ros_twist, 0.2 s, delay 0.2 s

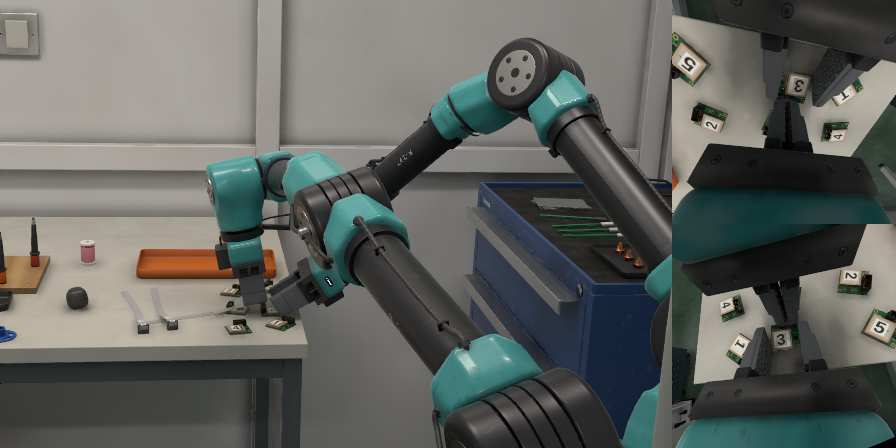R 731 -172 23, 55 63 -54, 75 -66 -1, 35. L 764 -143 30, -13 -14 -98, -76 65 0, 4. Camera -439 1004 606, 64 -72 -26, -74 -67 3

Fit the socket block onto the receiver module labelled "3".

right_twist: {linear: {x: 0.000, y: 0.000, z: 0.000}, angular: {x: 0.00, y: 0.00, z: 0.00}}
right_gripper: {position: 0.050}
left_twist: {linear: {x: 0.000, y: 0.001, z: 0.048}, angular: {x: 0.00, y: -0.02, z: 0.00}}
left_gripper: {position: 0.027}
